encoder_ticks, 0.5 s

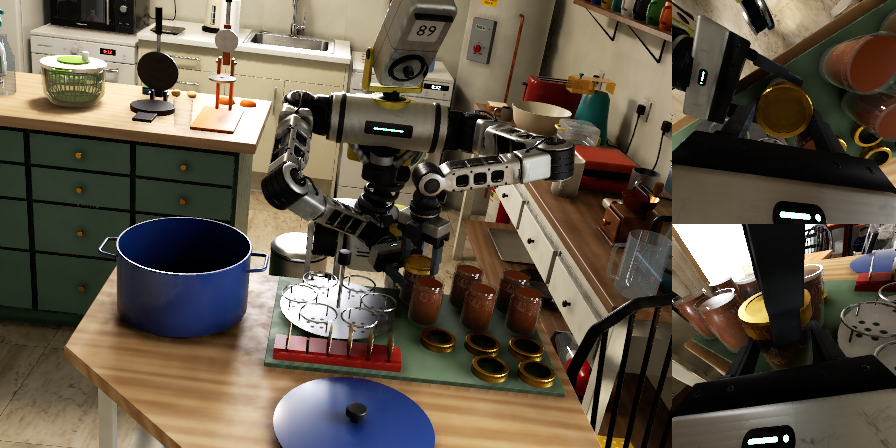R joints 74 5 -131 117 -24 -88 -63, 359 92 59, 81 55 -22, 56 -83 0, 67. L joints 98 29 -104 112 -83 84 -142, 359 92 106, -9 8 -99, 68 73 0, 71. Torso joints 447. Base. Camera 1859 -167 817, -92 4 -39, -1 99 12
2887,2101,560,3382,1769,1050,1326,67,3159,2381,868,3323,1104,3001,435,71,447,0,0,2048

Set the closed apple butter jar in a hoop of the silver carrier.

2898,2109,551,3391,1757,1070,1331,87,3159,2380,868,3323,1102,3002,421,63,447,0,0,2048
